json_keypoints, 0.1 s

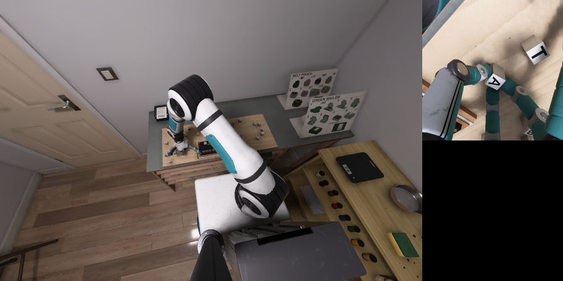R 468 292 860, 0 0 -100, 100 -7 0, 18, tips 0 -16 147, 113 -37 129, 10 14 147, -10 14 147, -113 -37 128. Base. Head -10 60. Camera 8 178 1747, 49 -9 -87, -17 -98 0
{"arm": {"points": [468.4, 291.8, 979.6, 449.4, 293.0, 859.6, 487.4, 290.1, 859.6], "thumb": [0.0, -16.0, 147.0], "index": [112.8, -36.7, 129.1], "middle": [10.2, 14.3, 147.3], "ring": [-10.3, 14.3, 147.0], "little": [-113.5, -37.0, 128.4]}, "base": [0.0, 0.0, 0.000], "head": [-0.175, 1.046]}

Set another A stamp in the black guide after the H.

{"arm": {"points": [468.2, 291.9, 979.5, 457.6, 292.4, 859.5, 478.7, 290.9, 859.5], "thumb": [0.0, -16.0, 146.0], "index": [112.8, -37.3, 129.0], "middle": [10.3, 14.3, 146.3], "ring": [-7.3, 9.3, 147.0], "little": [-112.9, -37.1, 129.1]}, "head": [-0.177, 1.046]}
